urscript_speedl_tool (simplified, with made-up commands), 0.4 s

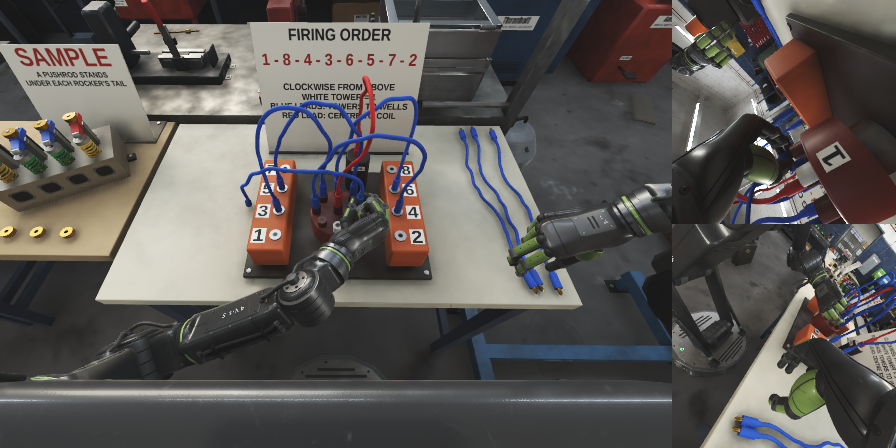R 352 455 203, 0 100 0, -100 0 -1, 40, tips 15 19 124, 24 75 126, 6 75 125, -10 40 66, -21 39 60. L 45 433 329, -8 11 99, -100 -2 -8, 8, tips 16 -38 123, 23 -61 126, 6 -60 126, -10 -43 56, -22 -41 51. Base. Head 0 57. Camera 1428, 0 84 54, 100 0 0

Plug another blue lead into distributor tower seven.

right: speedl(in_tool([0.000, 0.000, 0.000, 0.00, 0.00, 0.00]), a=5)
right: rq_move(147)
right: set_thumb([0.000, 0.000, 0.000])
right: set_index([0.000, 0.000, 0.000])
right: set_middle([0.000, 0.000, 0.000])
right: set_ring([0.000, 0.000, 0.000])
right: set_little([0.000, 0.000, 0.000])
left: speedl(in_tool([0.003, 0.000, -0.004, 0.00, 0.00, -0.01]), a=5)
left: rq_move(208)
left: set_thumb([-0.011, 0.104, 0.048])
left: set_index([0.007, -0.074, 0.023])
left: set_middle([0.003, -0.066, 0.024])
left: set_ring([0.000, 0.000, 0.000])
left: set_little([0.000, 0.000, 0.000])
set_base([0.000, 0.000, 0.000])
set_head([0.00, 0.00])
